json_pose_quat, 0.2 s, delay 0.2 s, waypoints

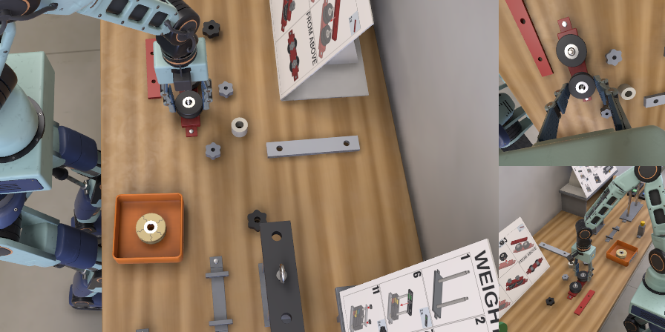R 374 68 44, 1 0 -100, 100 -1 1, 57. Base. Camera 426 -569 1183, 5 39 -92, 100 -10 1
{"arm": {"position": [0.374, 0.068, 0.044], "rotation": [0.005, 0.709, 0.705, 0.002], "gripper": 0.057}, "base": [0.000, 0.000, 0.000]}

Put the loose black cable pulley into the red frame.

{"arm": {"position": [0.374, 0.068, 0.036], "rotation": [0.005, 0.711, 0.703, 0.000], "gripper": 0.047}, "base": [0.000, 0.000, 0.001]}
